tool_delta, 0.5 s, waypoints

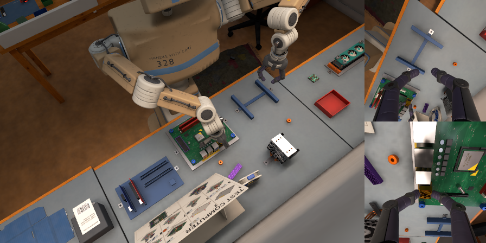R 91 1010 435, 21 97 14, -55 0 83, 19, tips 0 -18 145, 0 18 146. L 304 875 654, 0 100 0, 93 0 -38, 24, tips 0 21 146, 0 -20 146. Base. Camera 1866, -7 88 47, 100 8 0

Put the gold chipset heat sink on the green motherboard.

R501498502500500500485t500522490i500468483 L500500500i500501500 B500500500
